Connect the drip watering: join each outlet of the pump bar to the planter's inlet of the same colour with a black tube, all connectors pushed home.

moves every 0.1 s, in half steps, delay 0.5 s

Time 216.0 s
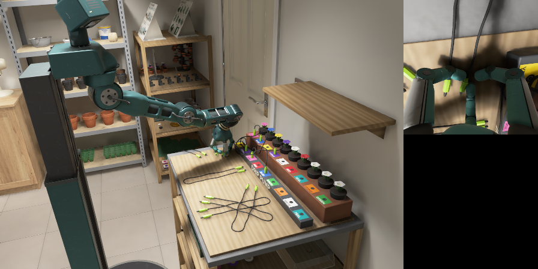C526 R517702611508600505594494467019t500481636i515509636m485509636e474629570

Ri496498500m505497500
Ri496498500
Ri496497500m505497500
Ri495497500
Ri495497499m505497499
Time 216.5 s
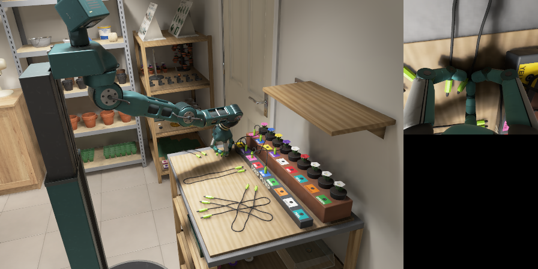C526 R518702611508600505594494466010t500482636i509505636m490506637e474629570

Ri495497499m506497499
Ri495497498
Rm506496498
Rm507496498
hold
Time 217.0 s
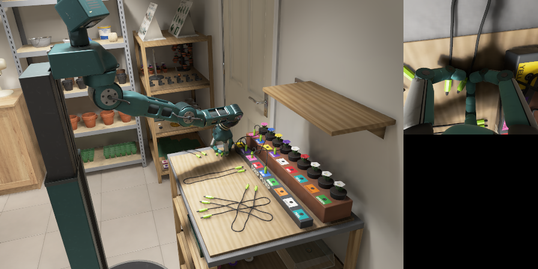C526 R518702610509599505594494466006t500481636i505503638m492504638e474629570

Rt500502499m504498497
Rt500505498i492496494m507496494
Rt500508497i489494491m510494492
Rt500508496i488493490m512493491
hold
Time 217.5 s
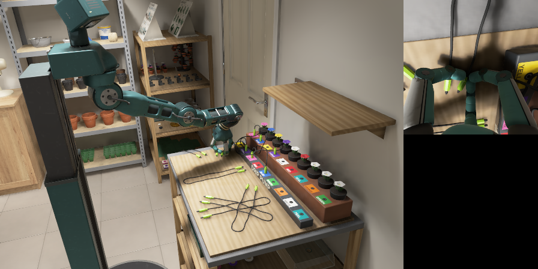C526 R518701610509599505594494466006t500481637i505503639m493504639e474629570

hold
hold
hold
hold
hold
